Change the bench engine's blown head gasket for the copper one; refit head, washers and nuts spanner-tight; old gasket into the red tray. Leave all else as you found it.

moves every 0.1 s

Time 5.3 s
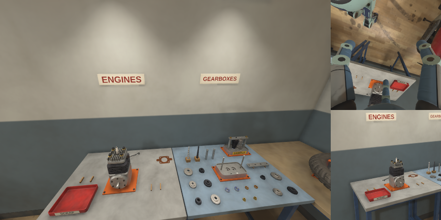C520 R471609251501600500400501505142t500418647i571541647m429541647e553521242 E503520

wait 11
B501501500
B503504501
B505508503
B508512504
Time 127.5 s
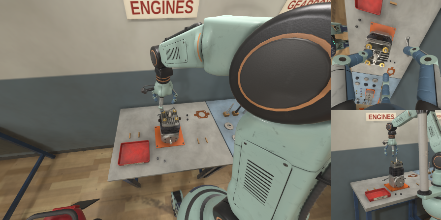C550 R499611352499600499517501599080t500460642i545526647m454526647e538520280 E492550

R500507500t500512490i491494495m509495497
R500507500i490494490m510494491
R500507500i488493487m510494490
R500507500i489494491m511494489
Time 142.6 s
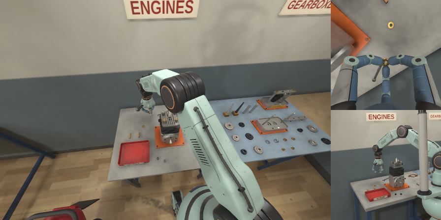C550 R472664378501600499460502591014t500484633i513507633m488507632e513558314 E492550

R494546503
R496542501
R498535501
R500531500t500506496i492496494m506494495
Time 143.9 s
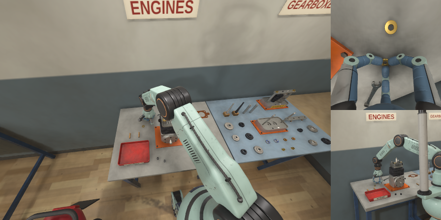C550 R470690379500600499460501591014t500484633i513507633m487507632e508576320 E492550

Rt500500501i499500500m501500500
Rt500498500i502501500m498501500
Rt500495500i504502500m496502500
Rt500491500i508505500m492505500
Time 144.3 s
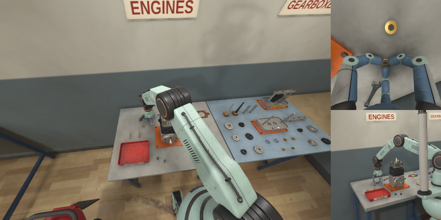C550 R470690379500600499460501591018t500481633i514508633m485507633e508576320 E492550

Rt500494500i507504500
Rm496503500
hold
hold
hold
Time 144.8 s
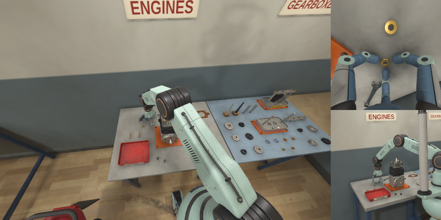C550 R470690379500600499460501591032t500475633i521512633m479512633e508576320 E492550

hold
hold
R500491500t500502500i499500500m501500500
R500481500
R500471500
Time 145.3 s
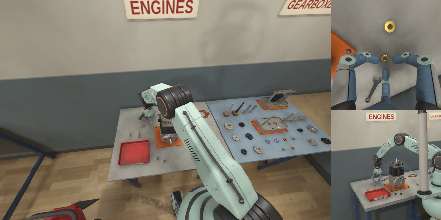C550 R470684379500600499460501591030t500477633i520512633m480512633e509573320 E492550

R500464499
R502456498500497500500
R504449497500494500500
R508447494500494500500
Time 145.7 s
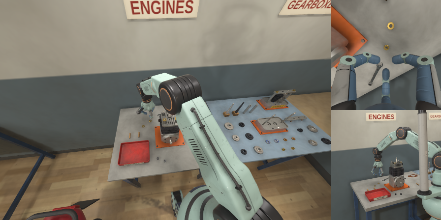C550 R471667378500600500456500590030t500477633i520512633m480512633e512561315 E492550

R511447491499494499500
R515449487499493499500
R518450485500493500500
R519450484500493500500
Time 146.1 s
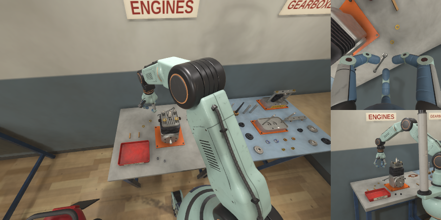C550 R478642372500600500446500584030t500477633i520512633m480512633e519544306 E492550

R520451484499493499500
R520450484499493499500
R521452483499494499500
R525455479499494499500
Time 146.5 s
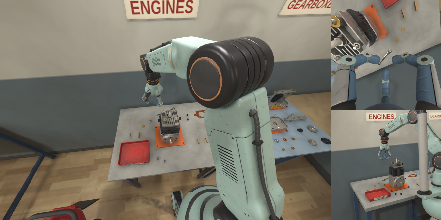C550 R488621364500600500438500578030t500477633i520512633m480512633e527531295 E492550

R530462475499493500500
R535472471500493500500
R539481468500494499500
R540491466499494499500
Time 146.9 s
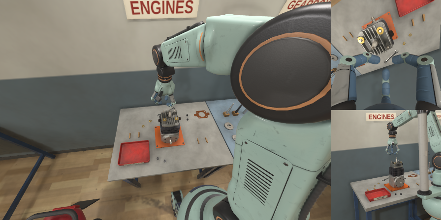C550 R501611353500600500431500572030t500477633i520512633m480512633e538519280 E492550

R540499467499493499500
R534509472499493499500
R526519479499494499500
R514527488499496499500
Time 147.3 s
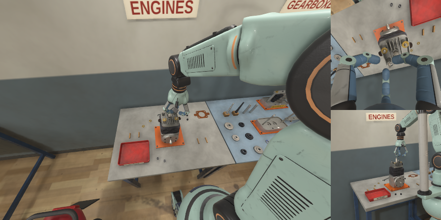C550 R516615341500600499424501565030t500477633i520512633m480512633e546514269 E492550

R504529496500498500500
R500527500
R500523500
R500517500
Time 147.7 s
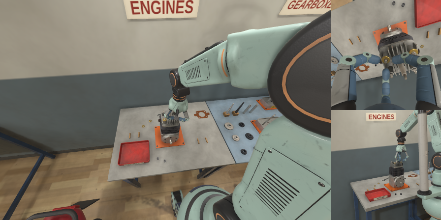C550 R517626340500600499423501564030t500477633i520512633m480512633e544516273 E492550

R500512500
R500506500
hold
hold
Rt500505500i496497500m504497500
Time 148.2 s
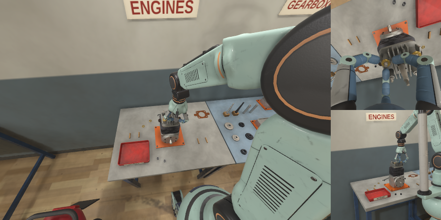C550 R517629340500600500423501564030t500478633i520512633m480512633e544516275 E492550

hold
Ri496497500m504497500
Rt500504500i495497500m505498500
Rt500504500i495497500m505498500
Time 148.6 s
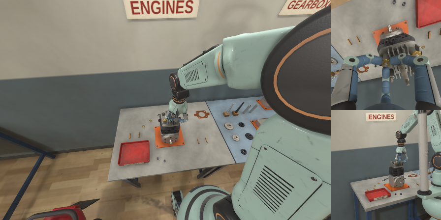C550 R517629340500600500423501564019t500483633i515509633m485508633e544516275 E492550

Rt500504500i495497500m505498500
Rt500500499i498499499m502499499
Rt500502497i495497496m505497496
hold
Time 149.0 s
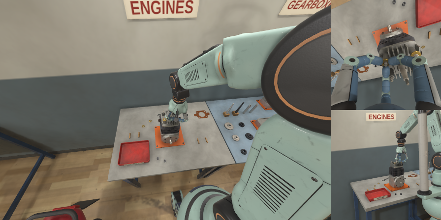C550 R517628340500600500423500564015t500484633i513507633m487508633e544516274 E492550

Rt500505498i494497497m505497497
Rt500505498i494497496m506496497
Rt500506497i493496495m507496496
Rm507495495
Rt500507496i492495494m508495494
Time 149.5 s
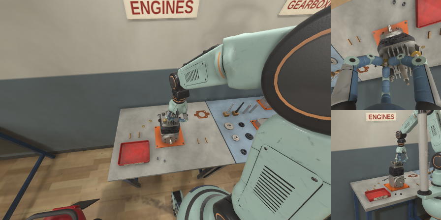C550 R517628340500600500423501564014t500484633i513508633m487508633e544516274 E492550

R500498500i491494494m509494494
R500494500i490494493
R500487500t500508495i490493492m510493493
R500481500t500509495i489493492m511493492
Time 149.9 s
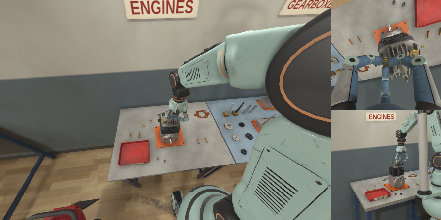C550 R517626340500600500423500564014t500484633i512508632m487507633e544516273 E492550

R499473501
R496468503
R483472510
R469481518t500509493i491493493m512494491
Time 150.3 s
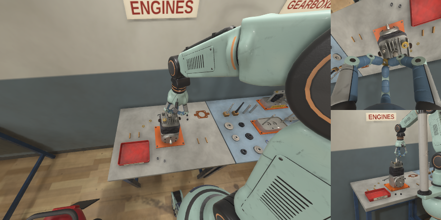C550 R514613342500600500423500564013t500484634i511507632m487506633e545515270 E492550

R458492524
R455502526i492492494
R456514525
R459524523
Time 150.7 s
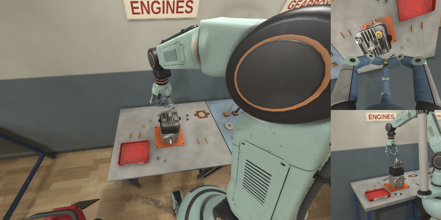C550 R495614352501600499423501564013t500484633i511507632m487506633e535521282 E492550

R466534520
R471541517
R476546513
R479548512
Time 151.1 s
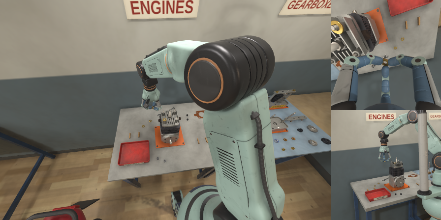C550 R482630360501600499423502564013t500484634i512507632m487506633e525531295 E492550

R481548511
R481549511
R481549511i493492495
R483550510
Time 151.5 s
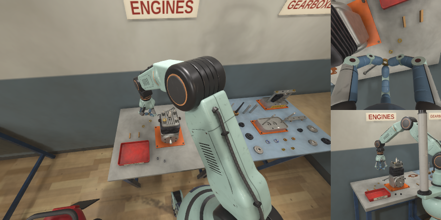C550 R475649364501600499423501564013t500484634i512507632m487506633e516544305 E492550

R487549507
R491548505
R494543504
R497539502
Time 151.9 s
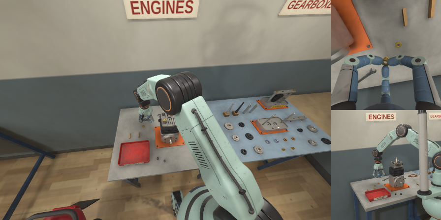C550 R469672367501600499423501564013t500484634i512507632m487506633e510557312 E492550

R499534501
R500530500
R501525500t500510493i494491496m512494491
R501520500
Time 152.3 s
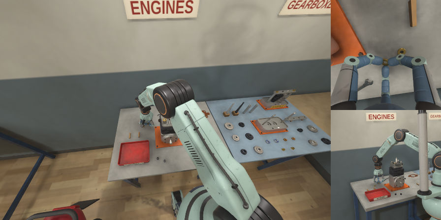C550 R469685367501600499423501564013t500484634i512507632m487507633e507566315 E492550

R500515500
R500510500
R500505500
hold
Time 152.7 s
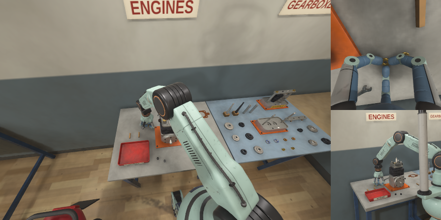C550 R469690368501600500423501564014t500484633i513507634m488507633e507569316 E492550

Ri492490493
hold
Rt500508495i493493495m508495494
Rt500503498i498497498m503498498
Rt500499500i501500500m499501500
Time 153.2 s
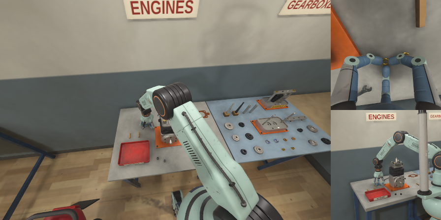C550 R469690368501600500423501564014t500484633i513507634m488507633e507569316 E492550

Rt500497500i503502500m497502500
Rt500494500i505503500m495503500
Rt500491500i510506500m492505500
Rt500495499i510506499
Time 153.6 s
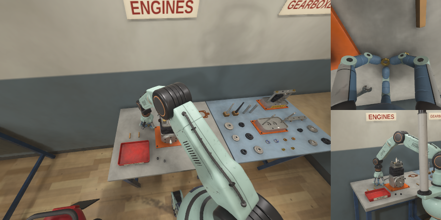C550 R469690367501600500423501564025t500478633i517510633m483510633e507569316 E492550

hold
Ri503502499
Ri498499500
hold
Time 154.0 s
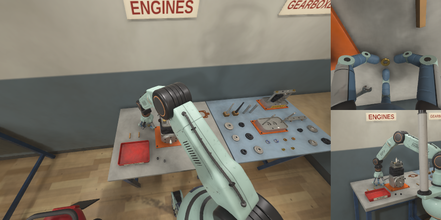C550 R469690367501600500423501564034t500476632i524514632m479512633e507569316 E492550

hold
R500492500t500501500m501499500
R500482500t500504499i496498498m505497498
R500472500t500501500i498499499m502498499
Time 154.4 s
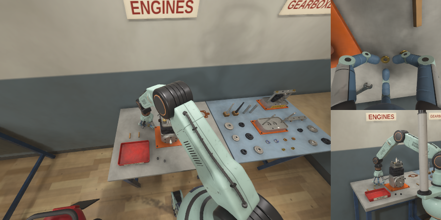C550 R469686367501600500423501564030t500477632i521512632m481511632e507566315 E492550

R500467499500499500500t500503498i494497497m505497497
R501458499500495500500t500499501i501500501m498501501
R502452498499492500500
R505448495499491500500
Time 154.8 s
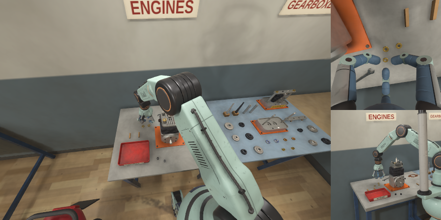C550 R469668367500600500419500559027t500478632i519511632m482510632e511555310 E492550

R508449493500491499500i501501501
R510449491500491499500
R512449489499491500500
R514450487499491500500
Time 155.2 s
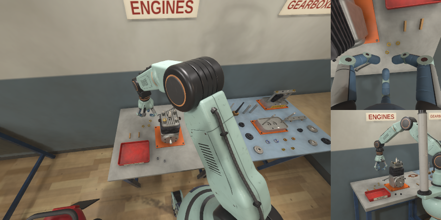C550 R473646363500600500412500547030t500477633i520512633m480511632e517541302 E492550

R515450487500490499500
R516451485500490499500
R517452483499491499500
R521456480499491500500
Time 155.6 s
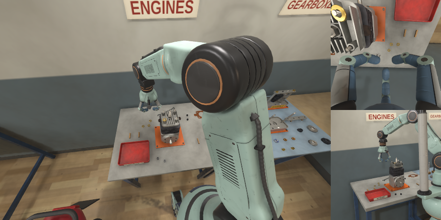C550 R480625357501600500406501534030t500477633i520512633m480511632e526528291 E492550

R526462476500491500500
R530474472500491499500
R532487470499491499500
R530501472499491499500
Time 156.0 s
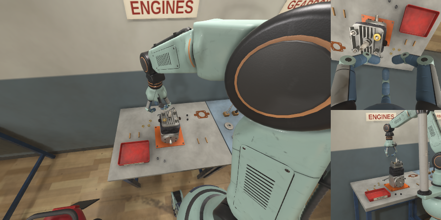C550 R493613345500600500402500520030t500477633i520512633m480511632e537518277 E492550

R525512477499491500500
R515521486499493500500
R506526495
R501526499500499499500
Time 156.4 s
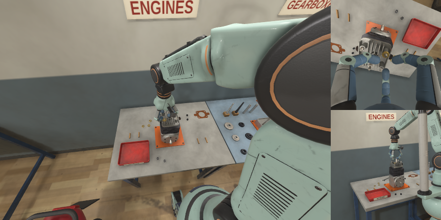C550 R500621338500600500401500511030t500477633i520512633m480511632e540517274 E492550

R500521500
R500515500
R500511500
R500506500
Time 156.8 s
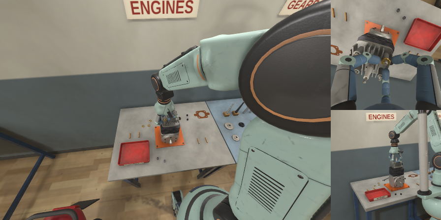C550 R500628338501600500401501511030t500477633i520512633m480511632e538518277 E492550

hold
hold
Rt500505500i496497500m504498500
hold
Rt500505500i496497500m504498500
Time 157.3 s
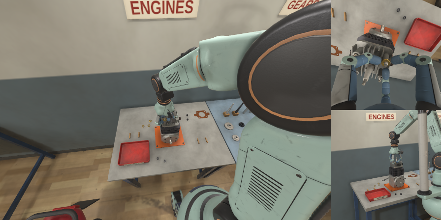C550 R500629338501600500401501511023t500481633i517510633m483510633e538518277 E492550

Rt500504500i495498500m504498500
Rt500503500i495498500m504498500
Rt500504500i495498500m504498500
Rt500499500i500500499m504497500
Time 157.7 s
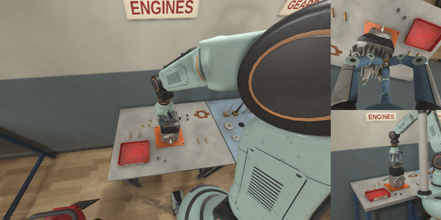C550 R500628338501600500401501511015t500485633i513508633m486508633e538518277 E492550

Rt500501498i497498497m502498498
Rt500503497i495497496m505497496
Rm503498497
Rt500504498m504498497
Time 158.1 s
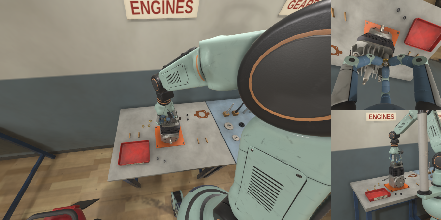C550 R500628338501600500401501511015t500484632i513508632m487507632e538518277 E492550

Ri494496497m505498497
Rt500505497i494495496m506497496
Rt500506497i493495496
R500498500
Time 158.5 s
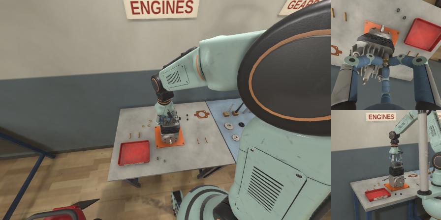C550 R500628338501600500401501511015t500484633i513508632m487507632e538518277 E492550

R500494500
R500487500t500506496m507496495
R499480501
R496472502
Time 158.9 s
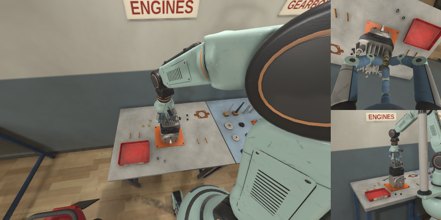C550 R500623338501600500401501511014t500484633i513508633m487507632e539517274 E492550

R489468506
R474478514
R460494521i493494495
R457516523t500507496i492493494m508495494
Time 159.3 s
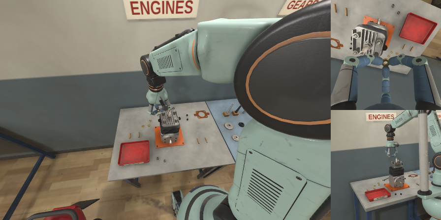C550 R490614344501600500401501511014t500484633i513508633m487507632e535519278 E492550

R461531521t500508495i491492493m509495493
R469541517i490492492m510495492
R475548513
R479552511m510495493
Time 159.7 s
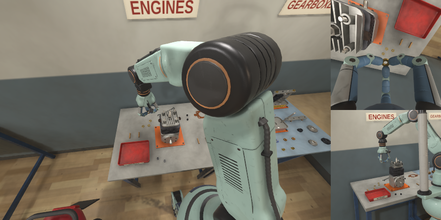C550 R476630351501600499401502511014t500484633i513508633m487507632e523529290 E492550

R482554510
R483554510
R485554508
R488553507
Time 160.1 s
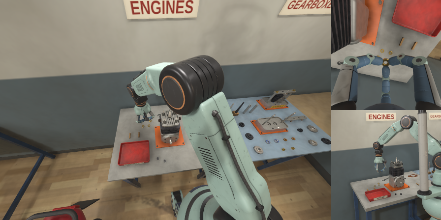C550 R468653355501600499401502511014t500484633i513508633m487507632e513542300 E492550

R491552505
R494549503
R497544501
R499538500
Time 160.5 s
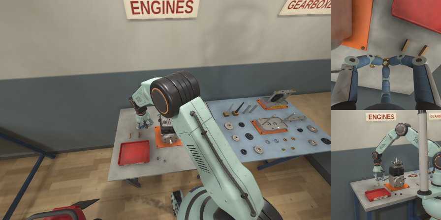C550 R465675357501600500401501511014t500484633i513508633m487507632e507555308 E492550

R500533500
R500527500t500507495i492493494m508495495
R500522500t500506496i493493495m506496496
R500515500
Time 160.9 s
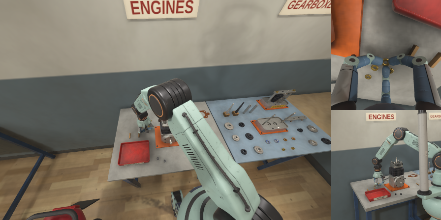C550 R465687357501600500401501511014t500484633i513508633m488507632e504562311 E492550

R500511500
Ri493495495
R501502500
hold
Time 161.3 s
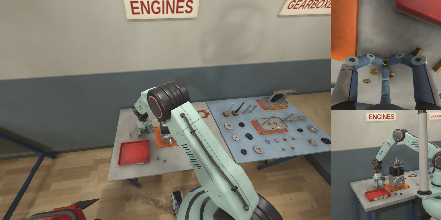C550 R465690357501600500401501511014t500484633i514506633m487507632e504564312 E492550

hold
Rt500505497i494497496m506497496
Rt500502499i498499499m502499499
Rt500499500i501500500m499501500
Rt500496500i503502500m497502500
